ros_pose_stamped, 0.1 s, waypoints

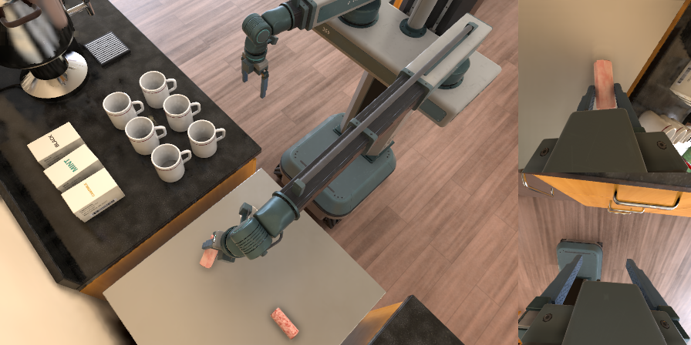R 462 -236 935, 0 0 -100, 0 -100 0, 80. L 918 114 956, 19 -37 -91, 57 -71 41, 34. Camera 1020 339 1856, -34 -31 -89, -74 67 5
right_pose: {position: {x: 0.4621, y: -0.2360, z: 0.9348}, orientation: {x: -1.000, y: 0.000, z: 0.001, w: 0.000}}
right_gripper: {position: 0.0800}
left_pose: {position: {x: 0.9180, y: 0.1142, z: 0.9560}, orientation: {x: 0.925, y: 0.314, z: 0.030, w: 0.212}}
left_gripper: {position: 0.0337}

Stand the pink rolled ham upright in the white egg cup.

right_pose: {position: {x: 0.4613, y: -0.2359, z: 0.9341}, orientation: {x: -1.000, y: 0.000, z: 0.001, w: 0.000}}
left_pose: {position: {x: 0.8984, y: 0.1158, z: 0.9645}, orientation: {x: 0.889, y: 0.383, z: -0.051, w: 0.247}}
left_gripper: {position: 0.0316}
